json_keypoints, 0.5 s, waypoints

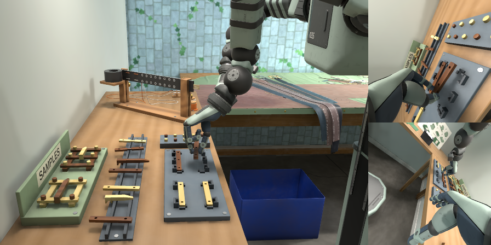R 328 -208 68, -1 0 -100, 36 93 -1, 81, tips 13 -10 103, 18 89 104, 3 90 105, -11 90 102. L 430 94 53, 1 25 -97, -100 0 -1, 1, tips 12 -29 105, 13 -49 106, 6 -37 57, -9 -35 50. Base. Camera 440 859 399, 3 -94 -34, -100 -3 1
{"right": {"points": [329.3, -207.7, 187.7, 309.9, -255.0, 68.0, 345.7, -161.0, 67.3], "thumb": [12.5, -10.4, 103.3], "index": [17.7, 89.0, 104.3], "middle": [3.3, 89.6, 105.3], "ring": [-10.5, 89.9, 102.2]}, "left": {"points": [428.6, 63.7, 169.1, 419.5, 93.6, 52.8, 440.9, 93.6, 53.1], "thumb": [12.1, -29.0, 104.8], "index": [13.5, -49.3, 106.1], "middle": [5.6, -36.7, 57.1], "ring": [-8.5, -35.0, 50.5]}, "base": [0.0, 0.0, 0.000]}

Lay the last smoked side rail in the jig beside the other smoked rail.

{"right": {"points": [329.3, -207.7, 187.7, 309.9, -255.0, 68.1, 345.7, -161.0, 67.4]}, "left": {"points": [418.5, 74.9, 157.0, 405.5, 103.5, 40.8, 425.9, 105.8, 40.9], "thumb": [12.8, -36.0, 103.0], "index": [14.4, -42.3, 104.1], "middle": [5.3, -36.7, 57.2], "ring": [-8.5, -35.1, 50.4]}}
